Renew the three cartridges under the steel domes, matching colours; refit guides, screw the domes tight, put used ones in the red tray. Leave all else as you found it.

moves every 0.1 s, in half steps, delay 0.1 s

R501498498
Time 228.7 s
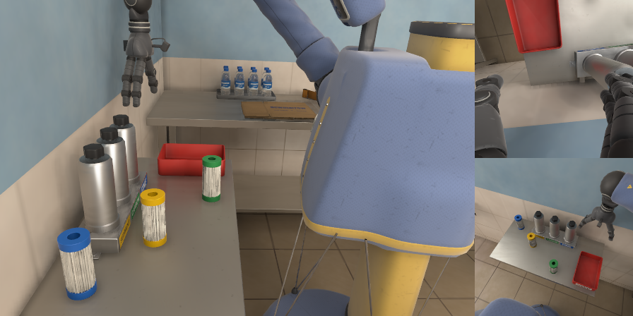C523 R430561519500600500486500401152t500408677i515590678m485590678e503457601

R508492498
R518482499
R525476500e521482501
R524476498e532468489
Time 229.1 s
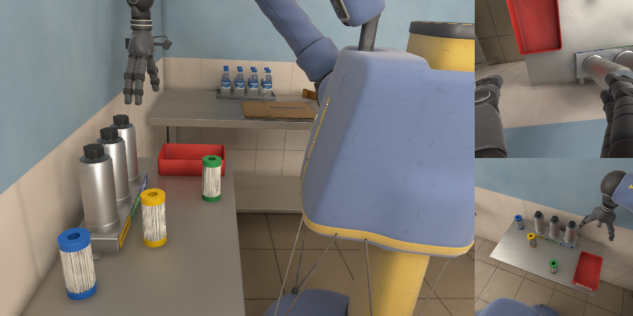C523 R432559519500600500486500401152t500408677i515590678m485590678e504456602

R518482497502500499500e528472487
R510490497e511490493
hold
hold
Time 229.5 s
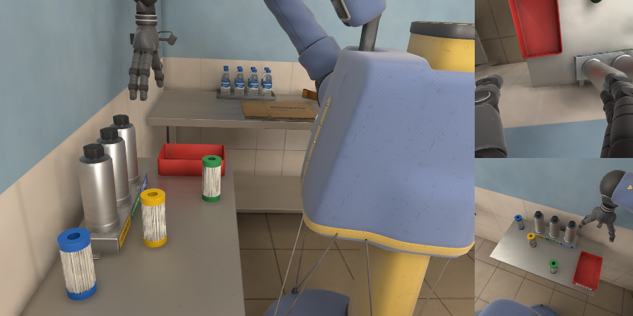C523 R435556519500600500486500401152t500408677i515590678m485590678e509451600

hold
hold
hold
R505496495
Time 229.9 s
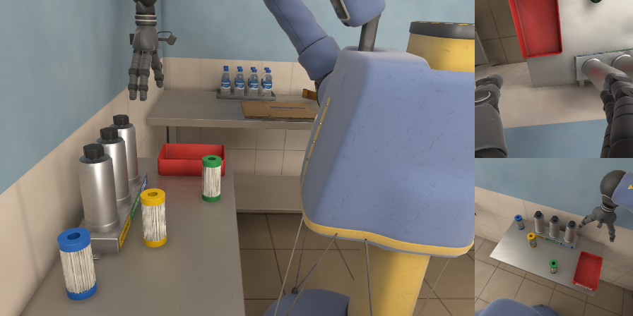C523 R435556519500600500486500401152t500408677i515590678m485590678e509451600

hold
R503496495
hold
hold
hold
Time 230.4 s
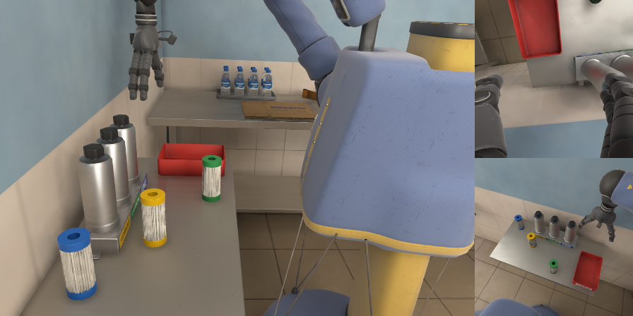C523 R435556518500600500486500401152t500408677i515590678m485590678e509451600

B495503507
B484508521
B476513532
B476513532
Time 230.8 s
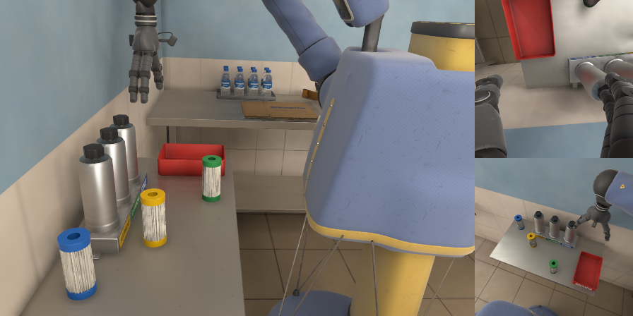C523 R438556509501600500491500400152t500408677i515590678m485590678e509451595

B485508519
B491506513
B489510521
B483515531
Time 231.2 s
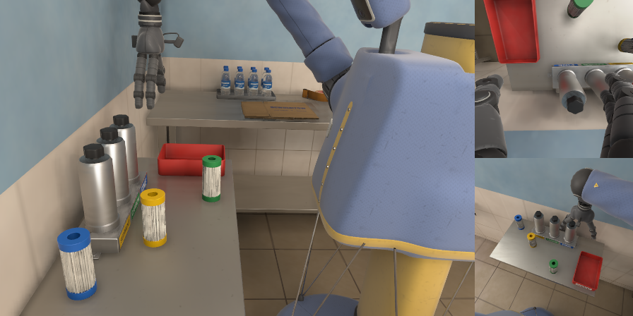C523 R443556495500600500497500400152t500408677i515590678m485590678e509451584

B482515531
B488510519
B493507513
B492511521
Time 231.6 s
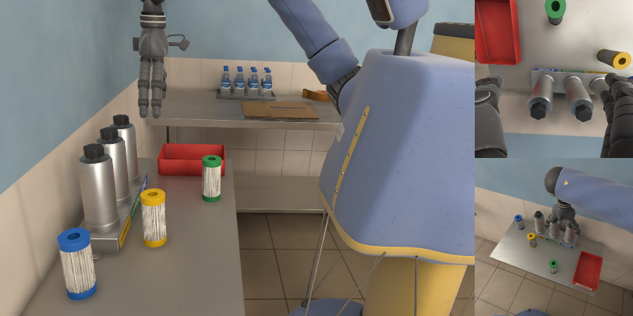C523 R450555475500600501504501400152t500408677i515590678m485590678e507450569

B488516531
B488517531
B493511519
hold
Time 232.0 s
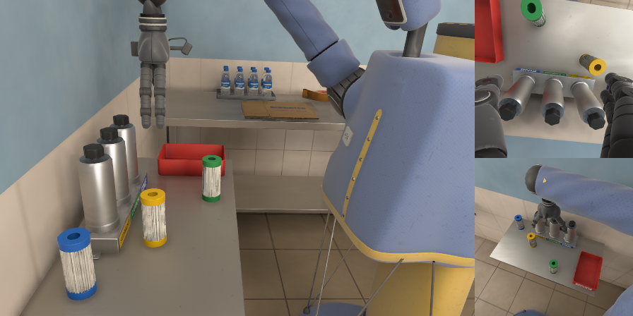C523 R455555455500600501513501401152t500408677i515590678m485590678e505451555

hold
hold
hold
hold
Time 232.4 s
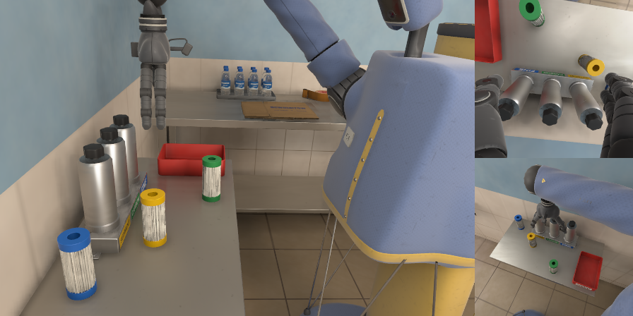C523 R454556457500600500513500401152t500408677i515590678m485590678e505451554

R496498486500506500500
R487500483500514500500t500504500i500496500m500496500
R482502478500520500500t500512500i500488500m500488500
R482500472500522500500
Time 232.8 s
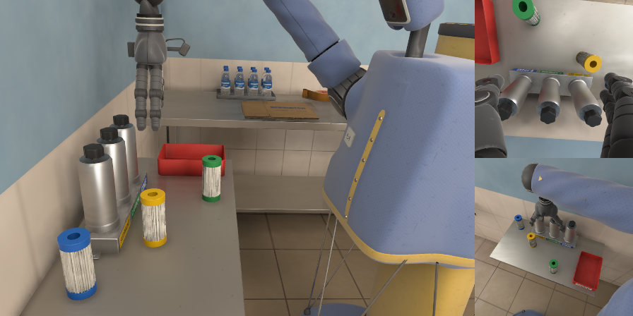C523 R452556453500600500506500400152t500411677i515587678m485588678e503452552

R482498470501522502500t500510499i500489499m500489499
R482500470501520502500t500508499i500489499m500489499
R482500470500520500500t500507500i500489500m500489500
R480500472500522500500t500506500i500488500m500488500
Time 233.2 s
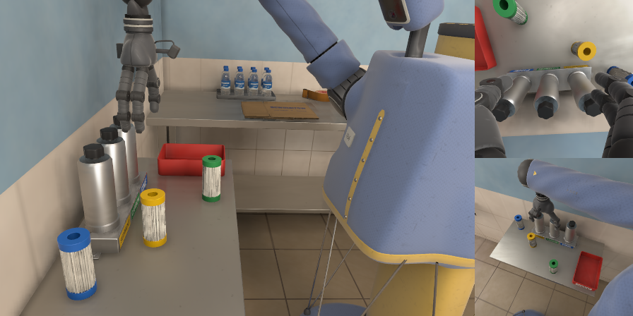C523 R448556447500600500490500401124t500425676i515571678m485571678e499453545

R482500472501522502500t500506500i500487500m500487500e486508469
R482500470501522502500t500507500i500488500m500488500e488508468
R482500470501522502500t500508500i500488500m500488500e486512469
R480502470500520500500t500509500i500488500m500488500e486512469
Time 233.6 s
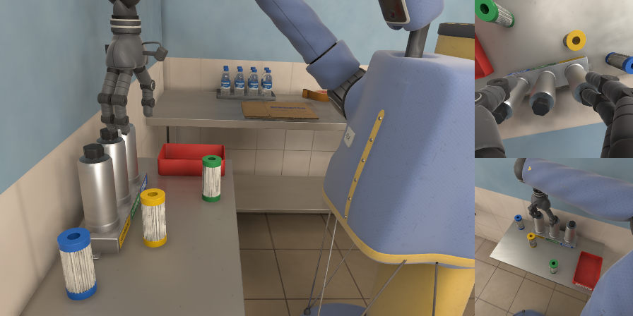C523 R443557441500600501473501404102t500432677i515557678m485557678e497455538

R482500470500520500500t500509500i500488500m500488500e495500466
R482500470501522502500t500510500i500488500m500488500e504492462
R482498470501522502500t500510500i500495500m500495500e499500463
R482498470499520502500t500509500i500495500m500495500e489510468
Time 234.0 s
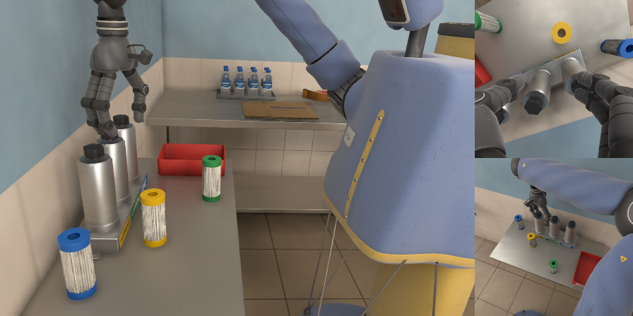C523 R438557435500600501458501409077t500444677i515543678m485543678e496455530

R480500472499522502500t500511500i500496500m500496500e484514471
R480502472500522500500t500512500e483516467
R482502470500520500500t500506499i500494499m500494499
R482500470501520502500t500502500i500499500m500499500
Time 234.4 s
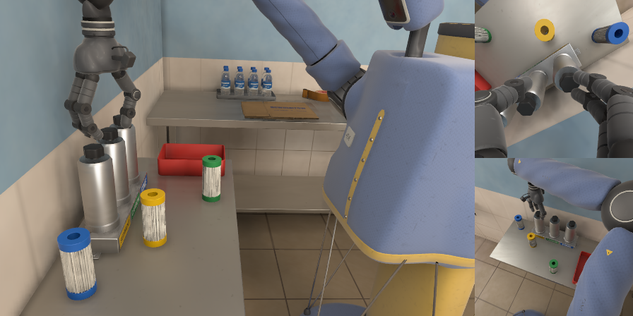C523 R433558428500600501442501419058t500458677i515538678m485538678e493457521

R485498473501518502500t500505500i500497500m500497500
R489498480500516500500t500514498i500492499m500492499
R495500489t500502500i500501500m500501500
hold
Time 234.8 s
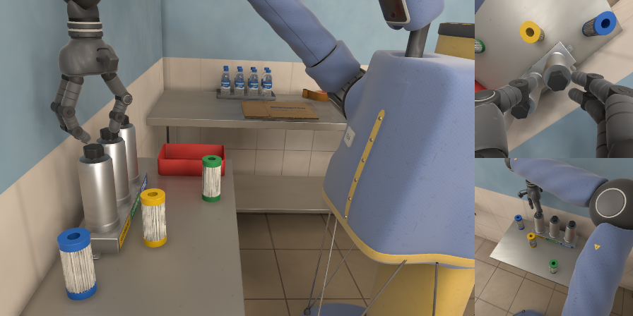C523 R430558424500600501433501426045t500466676i515533677m485533677e492459517

hold
R501496498
hold
R498500499
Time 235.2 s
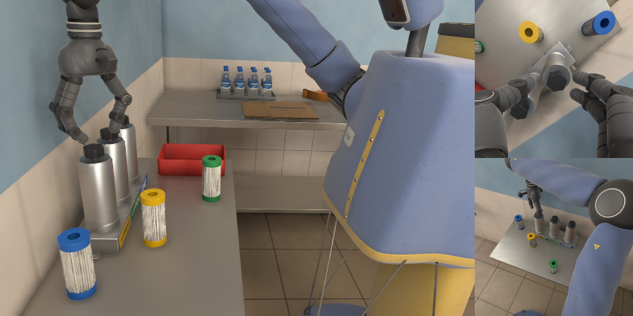C523 R429558424500600501433501426054t500461676i515538678m485538678e491460516

R492504502
R488510503
R488518503
R494532502499500502500
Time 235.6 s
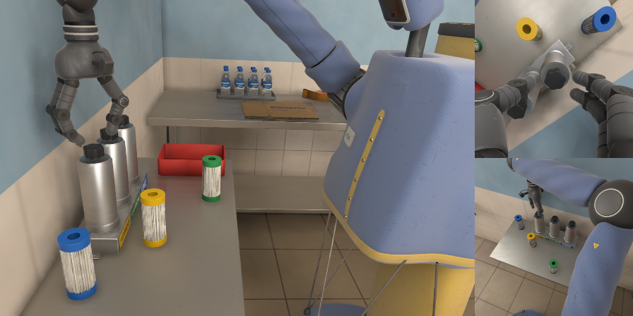C523 R427560425500600501433501426055t500461676i515538678m485538678e490461516

R498542501e479524507
R500532500e486518502
R501514498t500504500i500496500m500496500
R503504497t500512500i500489500m500489500
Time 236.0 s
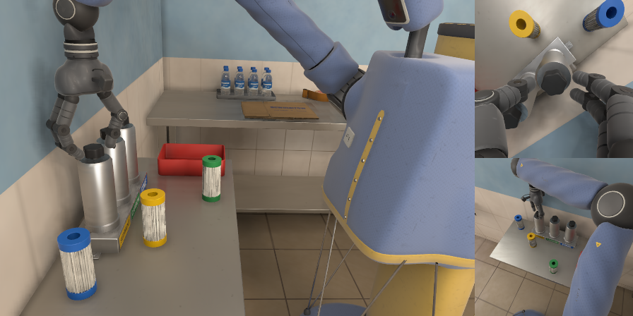C523 R426568425500600500433500426055t500461676i515538678m485538678e487464518

R504502499i500489500m500489500
Rt500512500i500489500m500489500
Rt500502499i500499500m500499500
Rt500509496i500496498m500496498
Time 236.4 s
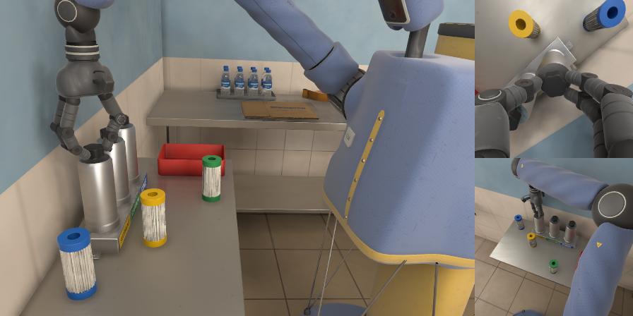C523 R426568425499600500433500426033t500471677i515526678m485527678e487465518

Rt500520492i500488495m500488495
Rt500527489i500482494m500482494
hold
R501496496500498500500t500527489i500481494m500481494
R501496496500488500500
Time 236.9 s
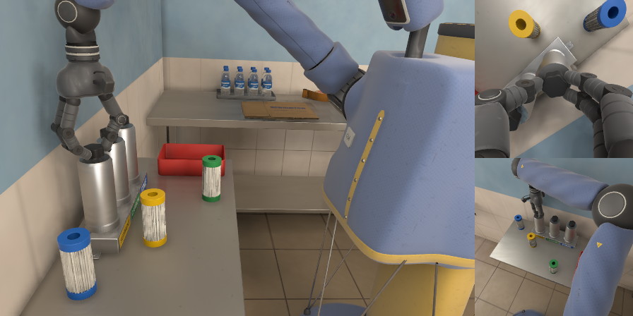C523 R426568425500600500433500426029t500473676i515525677m485525677e487465518

R501496496500476500500i500482494m500482494
R501496496500458500500
R501496496500444500500e515484486
R501496496500446500500
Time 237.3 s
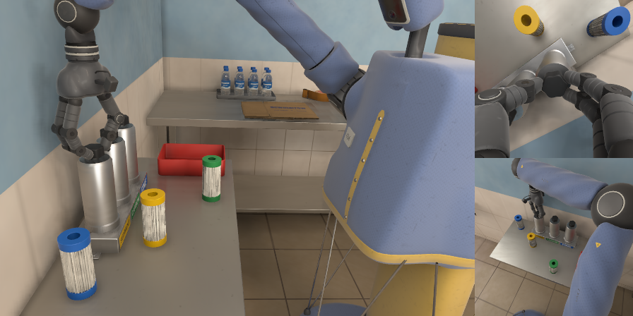C523 R426568425500600500447500415029t500473676i515524677m485524677e488464517

R501496496501456502500
R501496496501462502500
R503496495500464500500
R503496495500462500500
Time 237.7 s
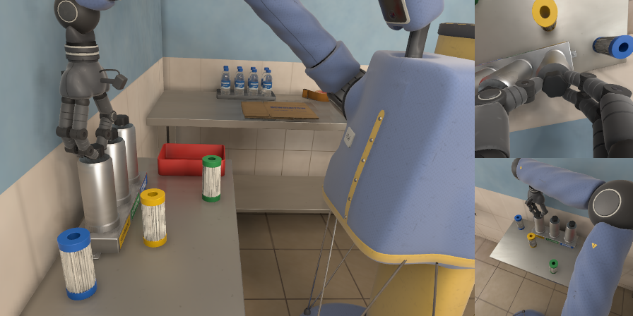C523 R426568425499600500478500402029t500473676i515524677m485524677e491460516

R503496495500462500500e511490487
R503496495500440500500
R502496493500410500500e525476479
R502496493500394500500
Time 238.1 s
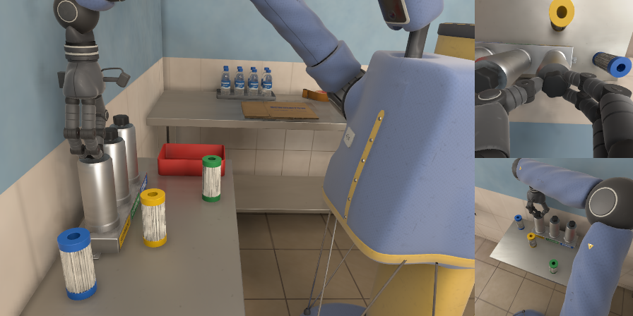C523 R426568425500600500520500402029t500473676i515524677m485524677e495456513

R503496495500390500500e534470471
R503496495500390500500
R503496495501390502500
R505496495498392501500e536476470
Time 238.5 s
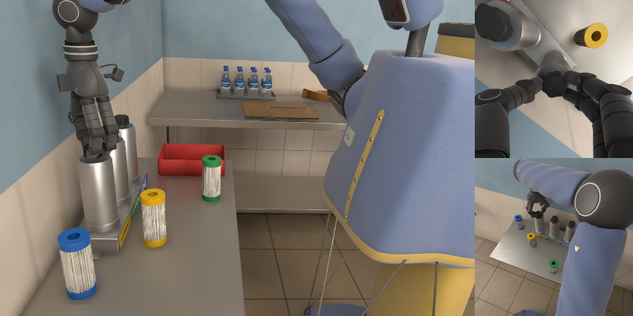C523 R426568425500600500579500439029t500473676i515524677m485524677e501451508

R505496495500392500500
R505496495501390502500
R505496495500392500500
R505496497500396500500
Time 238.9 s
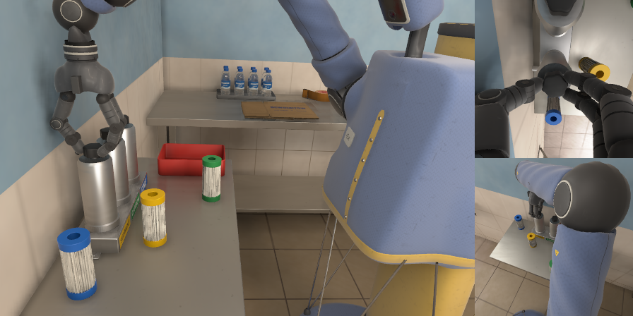C523 R426568425500600500599500516029t500473676i515524677m485524677e510445502

R503496497500402500500e514494482
R505496497499426504500t500514495i500491497m500491497e501500498
R505496497498464509500t500499500i500499500m500499500e501498510
R506496498499512511500t500498500i500501500m500501500e484506525
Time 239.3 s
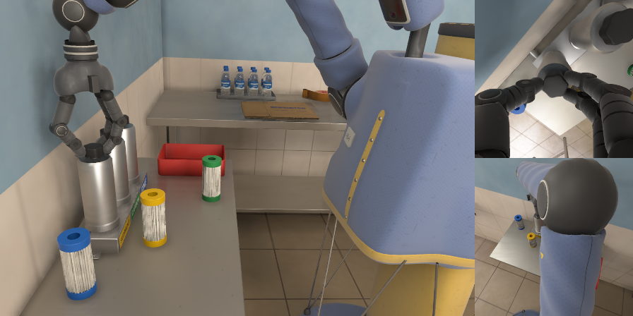C523 R426568425499600500566501575029t500473676i515525677m485525677e514443498

R503496497498560507500t500497500i500502500m500502500
R501498498496590501500t500497500i500504500m500504500
R501500498494604500500t500497500m500504500
R503498497494608500500t500498500i500503500e458530530
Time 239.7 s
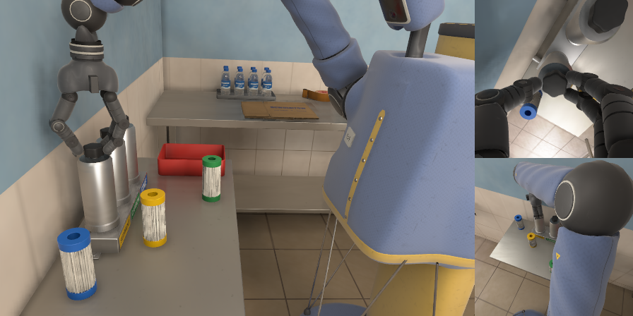C523 R426568425494600500588505547036t500469676i515528677m485528677e509445505

R504496499496608499500m500502500
R504496499496604499500t500499500i500503500m500502500
R501498498496594501500m500503501e470522512
R502500499496586501500t500498501i500502501e479518506
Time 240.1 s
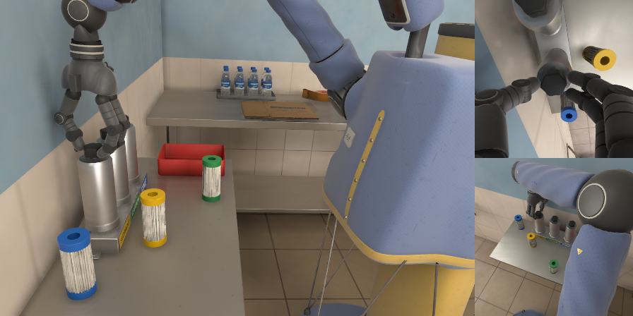C523 R426568425494600499592505460042t500467676i515531677m485531677e500452513

R505498497496588499500
R504498499496596499500e467532515
R502498499496600499500i500501500
R501498498496602499500e464534513
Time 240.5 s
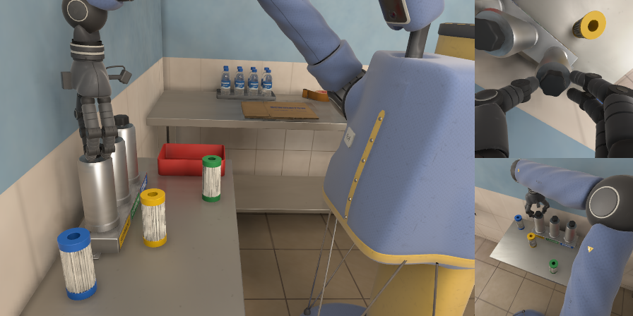C523 R426568425494600500553503415045t500465677i515533678m485533678e496455515

R501498498494604500500
R503498497494602502500e468534511
R504498499496602499500
R503498497496602499500e472534505
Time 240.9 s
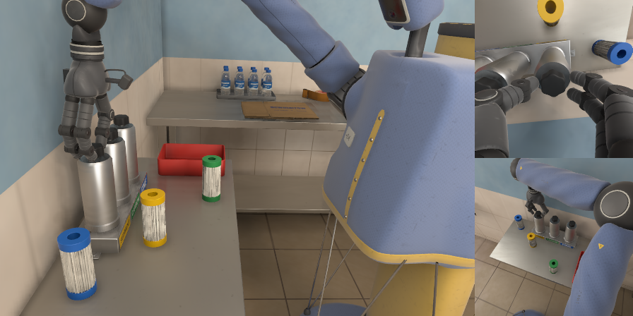C523 R426568425494600499478498402046t500465677i515534678m485533678e489462520

R501498498497586497500t500507500i500493500m500493500
R501498498500548492500t500512500i500488500m500489500e491514488
R501498498500514492500t500502499i500499500m500499500
R501498498501500496500t500508496i500496498m500496498
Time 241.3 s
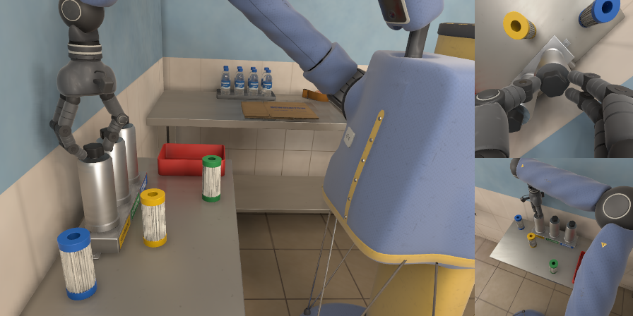C523 R426568425498600500427499432033t500470678i515526678m485526678e485467519

R501498498t500518493i500490496m500490496
Rt500528488i500481493m500481493
Rt500527489
R501496496500484500500t500528489i500482494m500481494e512486489
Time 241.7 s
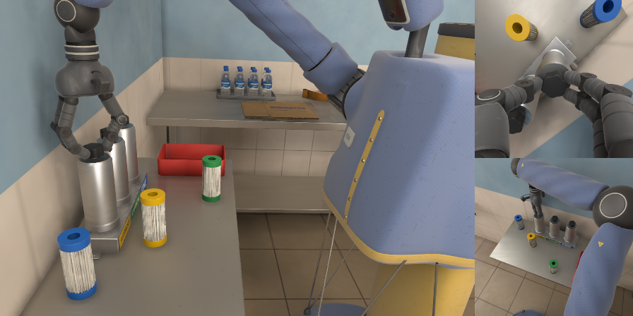C523 R426568425499600500427500432030t500472676i515525676m485525677e485467519

R501494496500444500500e527470483
R501494496500410500500
R501494496500396500500e530470480
R501494496500394500500
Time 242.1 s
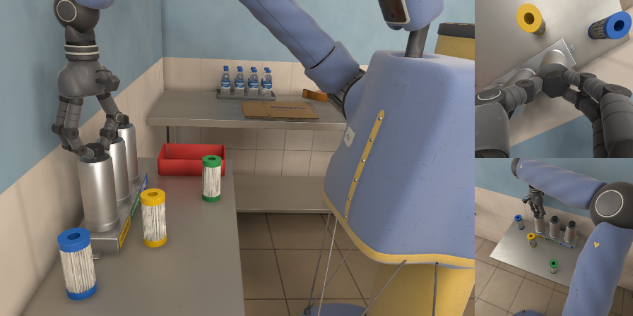C523 R426568425500600500456500410029t500472676i515524676m485524677e489462516

R503494495500390500500e533468477
R503494495500390500500
R503494495500388500500e535470474
R503494495498388501500
